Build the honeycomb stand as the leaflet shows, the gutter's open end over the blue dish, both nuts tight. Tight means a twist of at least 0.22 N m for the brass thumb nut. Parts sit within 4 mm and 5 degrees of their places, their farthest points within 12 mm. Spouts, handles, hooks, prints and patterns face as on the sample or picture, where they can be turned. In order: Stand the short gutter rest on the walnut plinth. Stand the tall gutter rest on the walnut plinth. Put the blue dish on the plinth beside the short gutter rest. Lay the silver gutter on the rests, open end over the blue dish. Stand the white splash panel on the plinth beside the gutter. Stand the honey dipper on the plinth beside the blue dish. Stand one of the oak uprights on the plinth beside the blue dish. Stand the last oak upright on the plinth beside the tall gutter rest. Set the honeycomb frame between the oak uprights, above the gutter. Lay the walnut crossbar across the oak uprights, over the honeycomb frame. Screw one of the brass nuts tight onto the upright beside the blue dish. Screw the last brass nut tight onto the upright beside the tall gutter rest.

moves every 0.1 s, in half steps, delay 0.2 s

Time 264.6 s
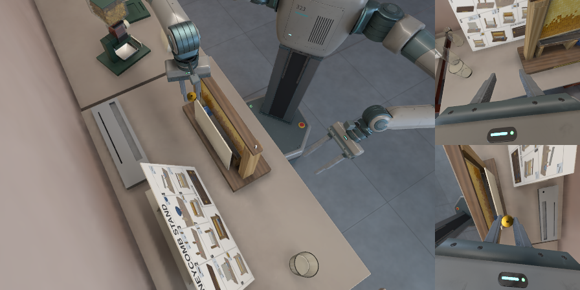C565 R484697386500600501402500479031e456639463 L588737343438572469460505591066e713675371

R620500419500468500500e579494394
R620506419499468498500e584496396
R620510419499468498500
R620514419497468499500
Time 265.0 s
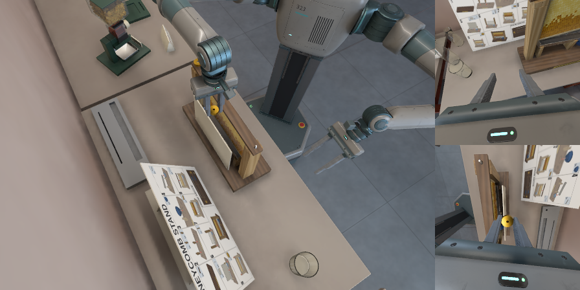C565 R503697372500600501408500462031e467637446 L588737343438572469460505591066e713675371

R617516423497468499500
R608518428498470501500
R596516436498474501500
R574512451498480501500
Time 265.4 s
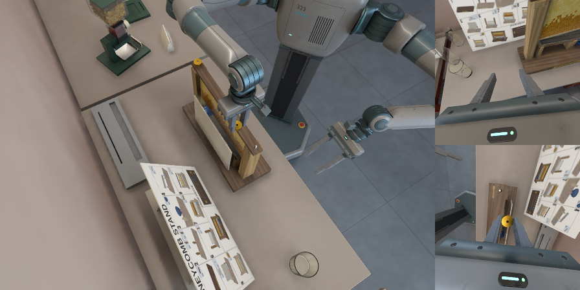C565 R522700359500600501416501446031e482639431 L588738343438572469460505591066e713675371

R550508467497486499500
R526502484
R511500496499496498500
R503498501
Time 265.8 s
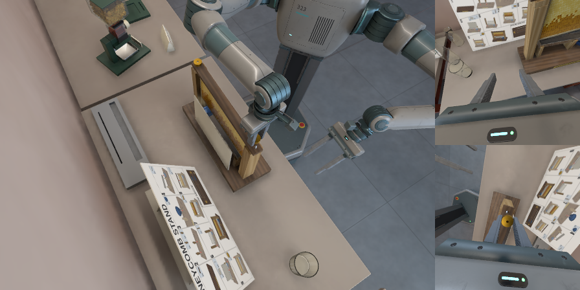C565 R534702350500600501422500437031e491641424 L588738343438572469460504591066e713675371

hold
hold
hold
hold
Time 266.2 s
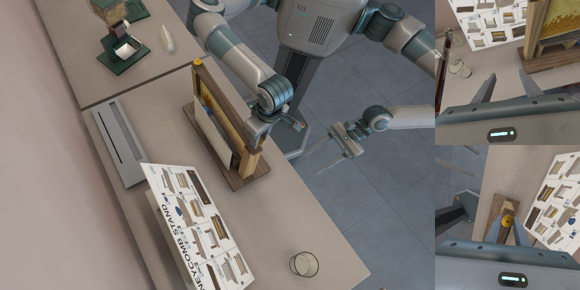C565 R535702350500600501423501436031e492641423 L588737343438572469460505591066e713675371

hold
R496498506
hold
R496498506
hold
